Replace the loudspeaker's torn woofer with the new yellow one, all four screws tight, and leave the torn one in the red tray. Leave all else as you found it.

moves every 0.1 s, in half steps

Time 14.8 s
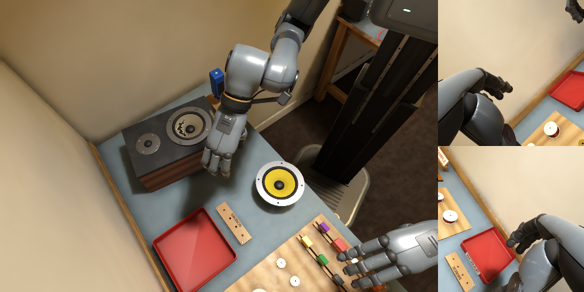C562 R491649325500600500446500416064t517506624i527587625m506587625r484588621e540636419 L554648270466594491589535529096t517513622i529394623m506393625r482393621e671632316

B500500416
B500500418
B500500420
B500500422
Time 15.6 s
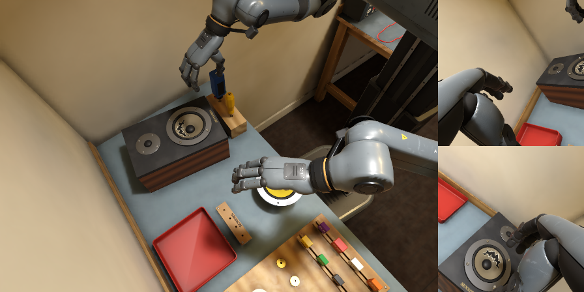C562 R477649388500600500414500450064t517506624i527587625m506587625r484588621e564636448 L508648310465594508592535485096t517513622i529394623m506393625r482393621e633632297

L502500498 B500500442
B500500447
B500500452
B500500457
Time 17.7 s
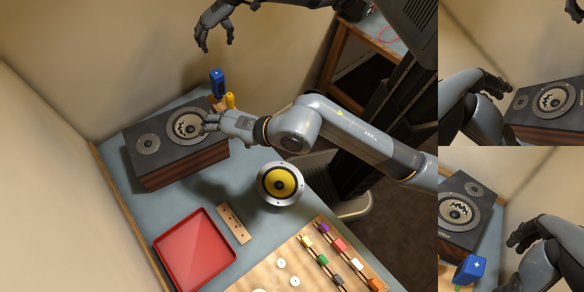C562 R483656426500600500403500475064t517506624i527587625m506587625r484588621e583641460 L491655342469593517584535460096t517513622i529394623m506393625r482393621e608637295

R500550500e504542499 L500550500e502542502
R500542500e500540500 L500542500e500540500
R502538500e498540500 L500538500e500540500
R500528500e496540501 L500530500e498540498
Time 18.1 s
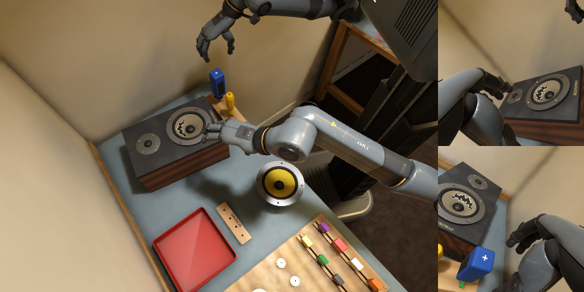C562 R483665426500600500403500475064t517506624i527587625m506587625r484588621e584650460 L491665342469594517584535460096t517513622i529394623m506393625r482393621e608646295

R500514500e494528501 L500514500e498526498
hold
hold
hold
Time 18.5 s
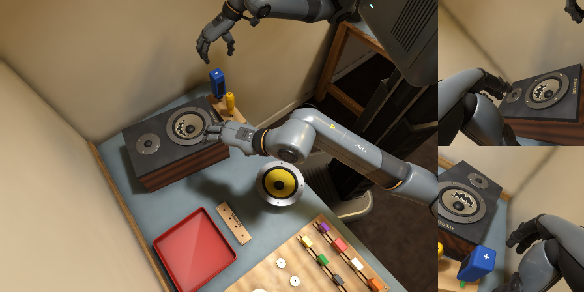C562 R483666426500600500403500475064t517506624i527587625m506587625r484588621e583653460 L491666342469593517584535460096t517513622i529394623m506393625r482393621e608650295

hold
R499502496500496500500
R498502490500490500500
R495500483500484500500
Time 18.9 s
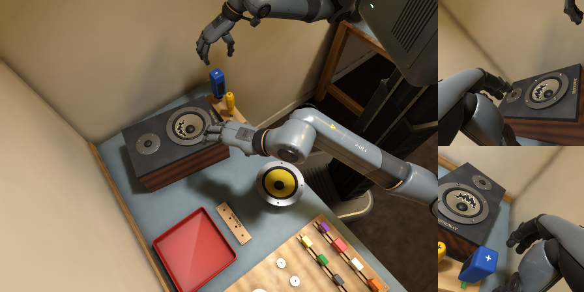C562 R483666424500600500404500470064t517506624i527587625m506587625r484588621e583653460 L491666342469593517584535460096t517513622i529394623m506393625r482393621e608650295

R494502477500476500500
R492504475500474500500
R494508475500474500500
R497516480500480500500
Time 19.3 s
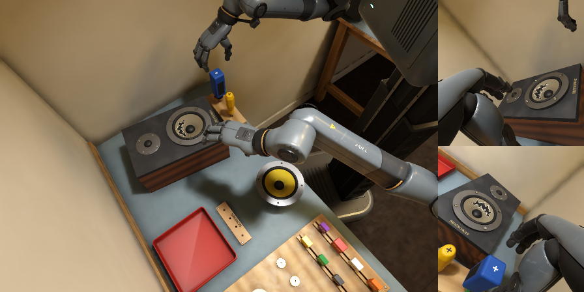C562 R482668419500600500412500453064t517506624i527587625m506587625r484588621e579652462 L491666342469593517584535460096t517513622i529394623m506393625r482393621e608650295

R498522488500488500500
R499520494500494500500
R500516500
hold
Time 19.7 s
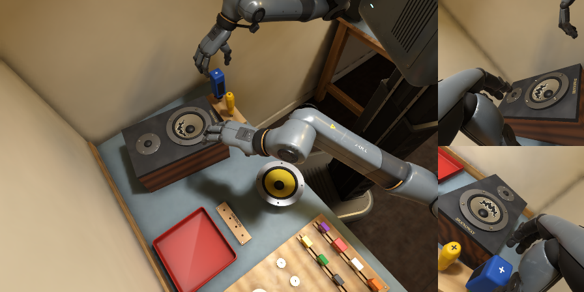C562 R481672418500600500414500449064t517506624i527587625m506587625r484588621e579652463 L491666342469593517584535460096t517513622i529394623m506393625r482393621e608650295

hold
R500500500
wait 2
R500506500
R500514500
R500526500
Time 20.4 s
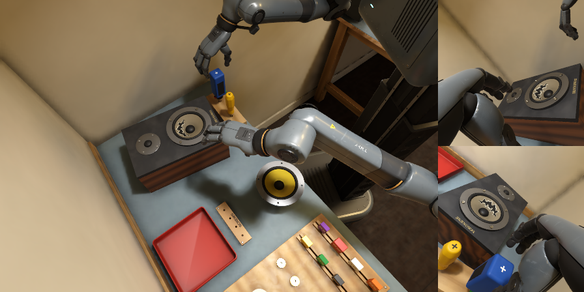C562 R481673418500600500414500449064t517506624i527587625m506587625r484588621e579652463 L491666342469593517584535460096t517513622i529394623m506393625r482393621e608650295

R500536500
R500546500
R500550500
R500546500
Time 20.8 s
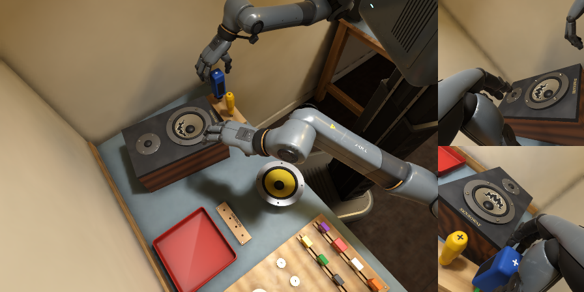C562 R481682418501600500414501450064t517506624i527587625m506587625r484588621e582652462 L491666342469593517584535460096t517513622i529394623m506393625r482393621e608650295

R500540500
R500532500
R500520500
hold
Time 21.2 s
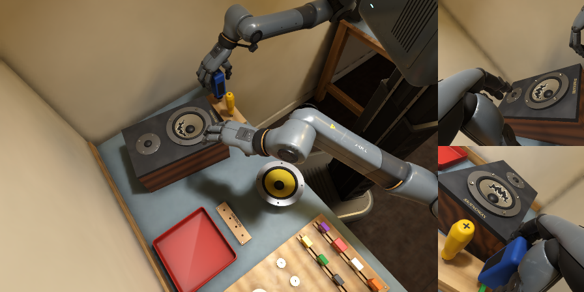C562 R481689418500600500414500450064t517506624i527587625m506587625r484588621e583653461 L491666342469593517584535460096t517513622i529394623m506393625r482393621e608650295

hold
Rt500502500i500498500m500497500r500497500
Rt500504500i500496500m500495500r500495500
Ri500496500m500495500
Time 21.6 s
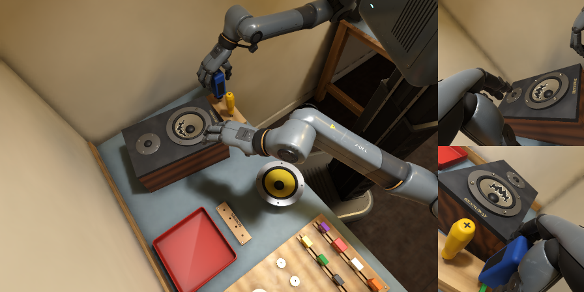C562 R481690418500600500414500450059t517508624i527584625m506584625r484585621e583653461 L491666342469593517584535460096t517513622i529394623m506393625r482393621e608650295

Rt500504500i500495500m500495500r500495500
Rt500504500i500495500m500495500r500495500
Rt500504500i500495500m500495500r500495500
Rt500504500i500495500m500495500r500495500
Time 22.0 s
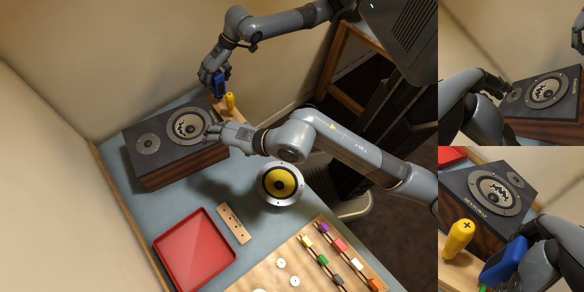C562 R481690418500600500414500450049t517513624i526579625m506578625r485579621e583653461 L491666342469593517584535460096t517513622i529394623m506393625r482393621e608650295

Rt500504500i500495500m500495500r500495500
Rt500504500i500495500m500495500r500495500
Rt500504500i499495500m500499500r500495500
R502500500t500504500i499494500m500501500r500495500
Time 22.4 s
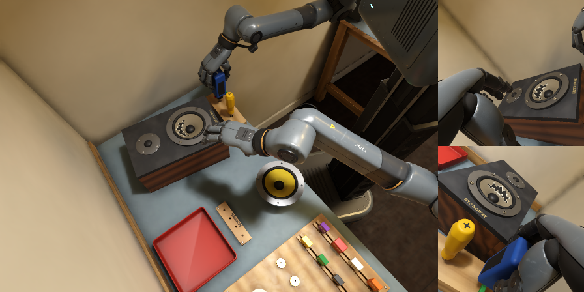C562 R481689418500600500414500450041t517517624i526574625m506575625r485573621e583653461 L491666342469593517584535460096t517513622i529394623m506393625r482393621e608650295

Rt500504500i500499500r500495500
Rt500501500i500498500m500499500r500495500
Rt501512498i499492498m500495499
Rt502524494i499484496m500491498
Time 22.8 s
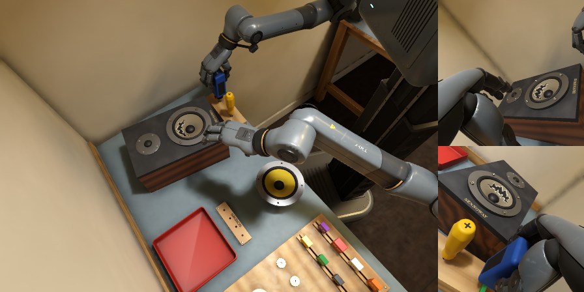C562 R481689418500600500414500450039t517519624i526574625m506575625r486568621e583653461 L491666342469593517584535460096t517513622i529394623m506393625r482393621e608650295

Rt503532490i498480494m500490497
R500500500
Rt504531490i498479494m500488497r500498500
hold
hold
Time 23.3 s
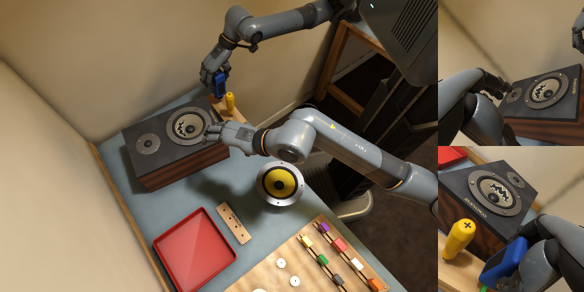C562 R481690418500600500414500450036t516521623i526573625m506574625r486566621e583653461 L491666342469593517584535460096t517513622i529394623m506393625r482393621e608650295

hold
R500488500
R500472500
R500448500
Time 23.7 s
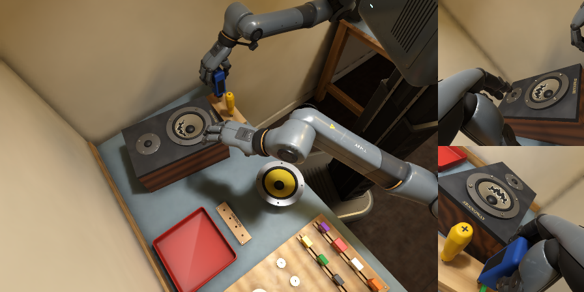C562 R481686418500600500414500450036t516521623i526573625m506574625r486565621e583653462 L491666342469594517585535460096t517513622i529394623m506393625r482393621e608650295

R500430500
R499418496
R495414493500504500500
R484412480500508500500
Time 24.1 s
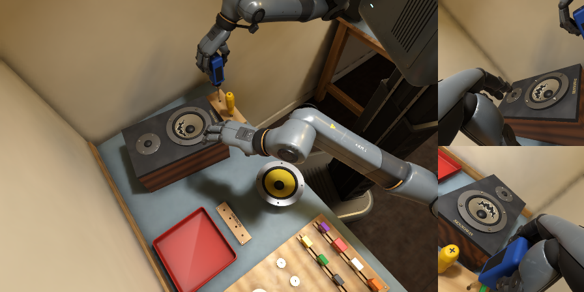C562 R480669417500600500413500451036t516521623i526573625m506574625r486565621e578652463 L491666342469593517584535460096t517513622i529394623m506393625r482393621e608650295

R476412468500512500500
R471410458500516500500e426498460
R465412451500520500500
R458428442500524500500
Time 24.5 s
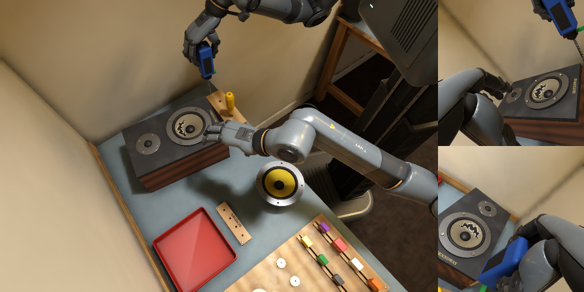C562 R473650407500600500407500464036t516521623i526573625m506574625r486565621e562651455 L491666342469594517585535460096t517513622i529394623m506393625r482393621e608650295

R453448437500526500500
R453474437500526502500
R457494440500524502500
R473504460500516500500
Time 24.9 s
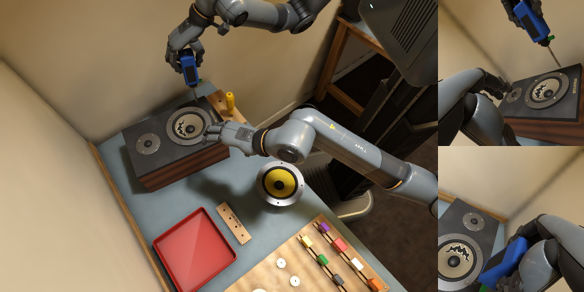C562 R463646394500600500402501481036t516521623i526573625m506574625r486565621e548647443 L491666342469594517585535460096t517513622i529394623m506393625r482393621e608650295

R486506480500508500500t506531490
R497504494
hold
hold
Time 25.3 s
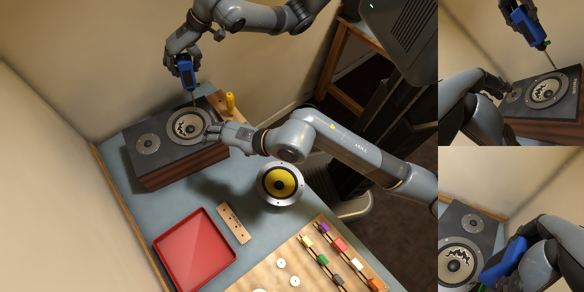C562 R462647393501600500401501484036t518521623i526573625m506574625r486565621e547646441 L491666342469594517584535460096t517513622i529394623m506393625r482393621e608650295

R500498500500500502500
hold
R502498500
hold
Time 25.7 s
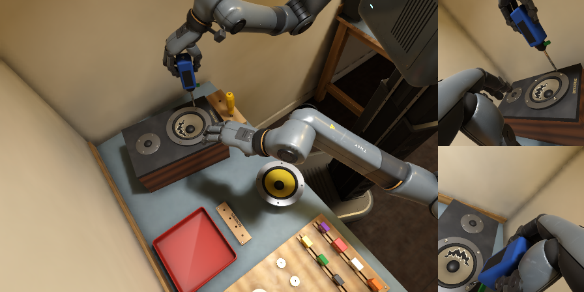C562 R462647393500600500401500484036t518521623i526573625m506573625r486565621e547647442 L491666342469594517584535460096t517513622i529394623m506393625r482393621e608650295

R504502501
R504508501
R506514501
R506518501
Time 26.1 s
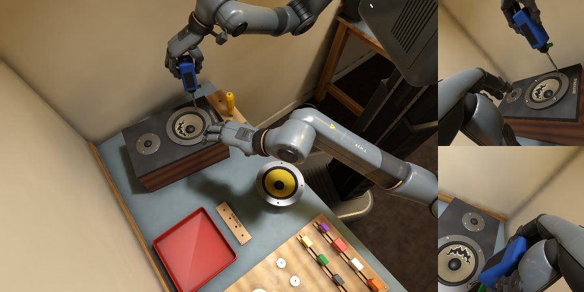C562 R463649393500600500401500484036t518521623i526573625m506573625r486565621e548647442 L491666342469594517584535460096t517513622i529394623m506393625r482393621e608650295

R504520501
R500520502
R500514502
R500516502
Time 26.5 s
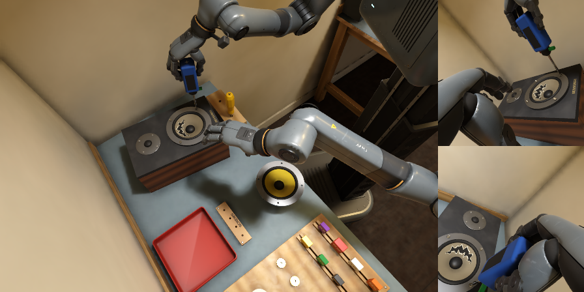C562 R463652393499600500401499484036t518521623i526573625m506573625r486565621e550648443 L492666342469593517584536460096t517513622i529394623m506393625r482393621e608650295

Rt503531490
R498514500
hold
hold
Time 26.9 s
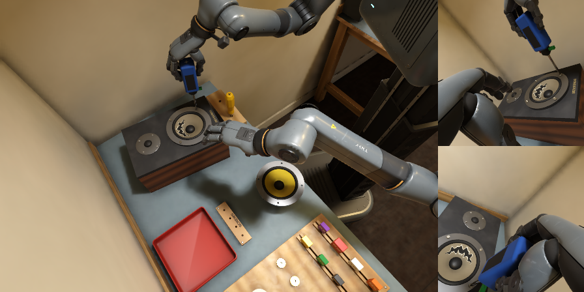C562 R463652393499600500401499484036t517521623i526573625m506573625r486565621e550648443 L491666342469593517584536460096t517513622i529394623m506393625r482393621e608650295

hold
hold
hold
hold
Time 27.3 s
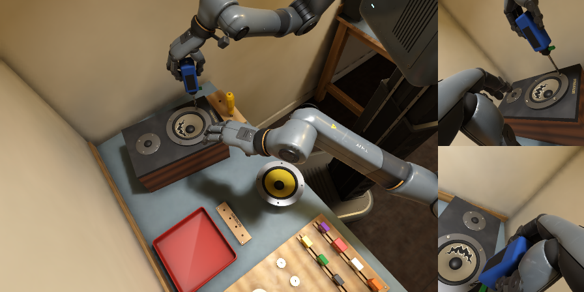C562 R463651393499600500401499484036t517521623i526573625m506573625r486565621e550648443 L492666342469593517584536460096t517513622i529394623m506393625r482393621e608650295

hold
hold
hold
hold
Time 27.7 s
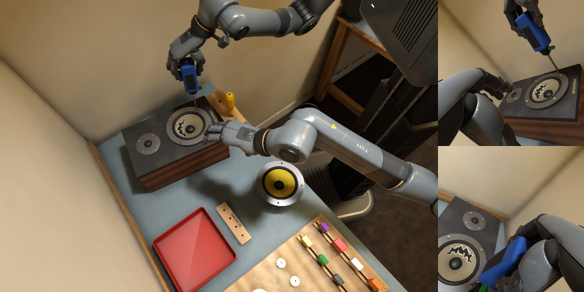C562 R463651393499600500401499484036t517521623i526573625m506573625r486565621e550648443 L492666342469593517584536460096t517513622i529394623m506393625r482393621e608650295

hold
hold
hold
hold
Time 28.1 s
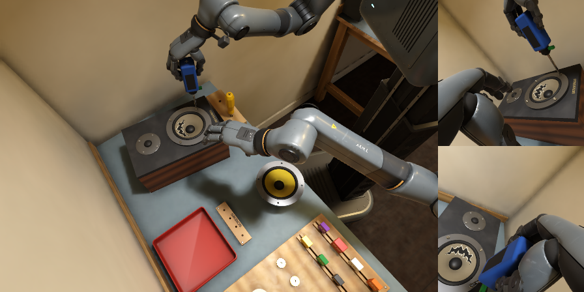C562 R463651393499600500401499484036t517521623i526573625m506573625r486565621e550648443 L492666342469593517584536460096t517513622i529394623m506393625r482393621e608650295

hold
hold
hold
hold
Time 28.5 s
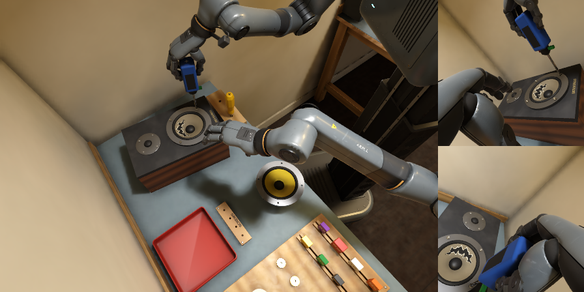C562 R463651393498600500401498484036t517521623i526573625m506573625r486565621e550648443 L492666342469593517584536460096t517513622i529394623m506393625r482393621e608650295

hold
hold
R498518502
R498516502
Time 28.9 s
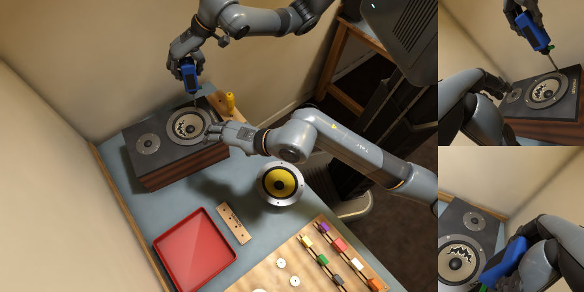C562 R463651393498600500401498484036t517521623i526573625m506573625r486565621e550648443 L492666342469593517584536460096t517513622i529394623m506393625r482393621e608650295

R498508502
R498498500
R501486496
R506474487
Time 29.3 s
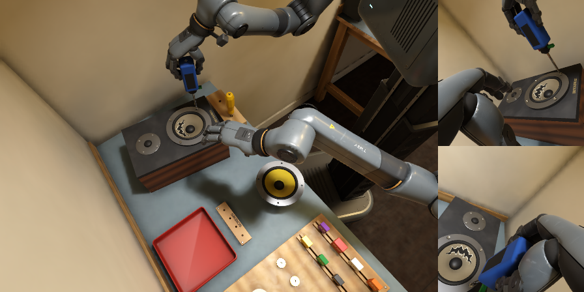C562 R463649392500600500401500484036t517521623i526573625m506573625r486565621e549648442 L491666342469594517585535460096t517513622i529394623m506393625r482393621e608650295

R518476462
R532484440e487492486
R538492425e482490491
R536498425e487492482
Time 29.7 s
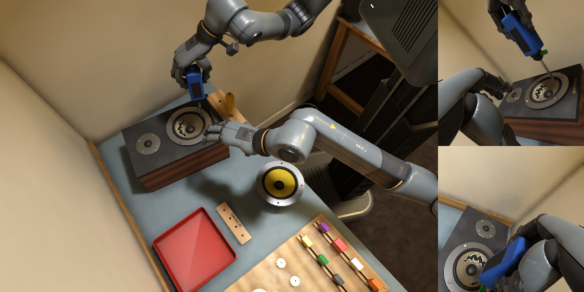C562 R470647379500600500401500484036t517521623i526573625m506574625r486565621e546646439 L491666342469593517584535460096t517513622i529394623m506393625r482393621e608650295

R528500438e487492484
R522498454e483488497
R512498478e486492502
R505498495e494498503
